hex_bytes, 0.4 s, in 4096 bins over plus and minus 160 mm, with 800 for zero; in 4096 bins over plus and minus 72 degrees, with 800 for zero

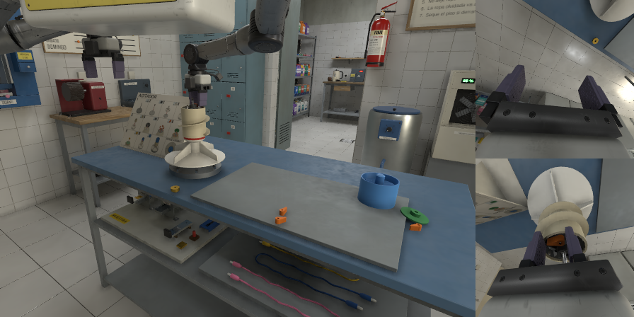R -153 136 1061, -1 100 0, 78 1 -63, 36. L -418 28 887, 0 100 0, 96 0 -29, 94. Base. Camera 404, 0 33 95, 100 -1 0

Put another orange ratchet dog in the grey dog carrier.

7EA8385F57FE8007F19DD800800800800800800000800800800
